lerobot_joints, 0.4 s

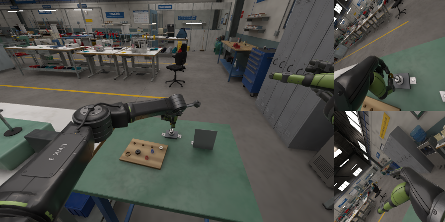R joints 80 54 -47 141 18 -91 149, 478 -187 448, 84 55 2, 54 -83 11, 96, tips 15 -12 123, 21 106 124, 4 106 125, -13 107 122, -28 104 102. L joints 90 17 -96 64 -126 77 -97, 669 139 80, 2 2 -100, -87 -50 -3, 6, tips 18 -32 107, 18 -60 108, 6 -44 64, -10 -41 57, -22 -41 52. Torso joints 447. Base. Camera 111 21 537, 81 21 -54, 25 -97 0
{"right_j1.pos": 79.9, "right_j2.pos": 53.8, "right_j3.pos": -47.4, "right_j4.pos": 140.6, "right_j5.pos": 18.0, "right_j6.pos": -91.4, "right_j7.pos": 149.5, "right_grip.pos": 100, "right_thumb_x.pos": 14.9, "right_thumb_y.pos": -12.0, "right_thumb_z.pos": 123.1, "right_index_x.pos": 21.1, "right_index_y.pos": 105.6, "right_index_z.pos": 124.2, "right_middle_x.pos": 3.9, "right_middle_y.pos": 106.3, "right_middle_z.pos": 125.3, "right_ring_x.pos": -12.5, "right_ring_y.pos": 106.7, "right_ring_z.pos": 121.6, "right_little_x.pos": -28.1, "right_little_y.pos": 104.4, "right_little_z.pos": 102.2, "left_j1.pos": 89.7, "left_j2.pos": 17.4, "left_j3.pos": -96.2, "left_j4.pos": 64.1, "left_j5.pos": -126.1, "left_j6.pos": 77.5, "left_j7.pos": -97.0, "left_grip.pos": 6, "left_thumb_x.pos": 17.8, "left_thumb_y.pos": -31.6, "left_thumb_z.pos": 106.7, "left_index_x.pos": 18.0, "left_index_y.pos": -60.5, "left_index_z.pos": 108.0, "left_middle_x.pos": 6.5, "left_middle_y.pos": -44.5, "left_middle_z.pos": 64.4, "left_ring_x.pos": -10.4, "left_ring_y.pos": -41.5, "left_ring_z.pos": 57.4, "left_little_x.pos": -21.8, "left_little_y.pos": -40.9, "left_little_z.pos": 52.2, "t1.pos": 447.3, "forward.pos": 0.0, "left.pos": 0.0, "turn_left.pos": 0.0}

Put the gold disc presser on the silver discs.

{"right_j1.pos": 79.9, "right_j2.pos": 53.8, "right_j3.pos": -47.4, "right_j4.pos": 140.6, "right_j5.pos": 18.0, "right_j6.pos": -91.4, "right_j7.pos": 149.5, "right_grip.pos": 100, "right_thumb_x.pos": 14.9, "right_thumb_y.pos": -12.0, "right_thumb_z.pos": 123.1, "right_index_x.pos": 21.1, "right_index_y.pos": 105.6, "right_index_z.pos": 124.3, "right_middle_x.pos": 3.9, "right_middle_y.pos": 106.3, "right_middle_z.pos": 125.3, "right_ring_x.pos": -12.6, "right_ring_y.pos": 106.7, "right_ring_z.pos": 121.6, "right_little_x.pos": -28.1, "right_little_y.pos": 104.3, "right_little_z.pos": 102.2, "left_j1.pos": 89.0, "left_j2.pos": 17.2, "left_j3.pos": -96.6, "left_j4.pos": 63.7, "left_j5.pos": -126.6, "left_j6.pos": 76.7, "left_j7.pos": -96.6, "left_grip.pos": 0, "left_thumb_x.pos": 17.6, "left_thumb_y.pos": -33.9, "left_thumb_z.pos": 105.0, "left_index_x.pos": 18.4, "left_index_y.pos": -55.6, "left_index_z.pos": 105.4, "left_middle_x.pos": 6.5, "left_middle_y.pos": -44.6, "left_middle_z.pos": 65.0, "left_ring_x.pos": -10.5, "left_ring_y.pos": -41.7, "left_ring_z.pos": 57.2, "left_little_x.pos": -21.4, "left_little_y.pos": -41.0, "left_little_z.pos": 52.1, "t1.pos": 447.2, "forward.pos": 0.1, "left.pos": 0.0, "turn_left.pos": 0.0}
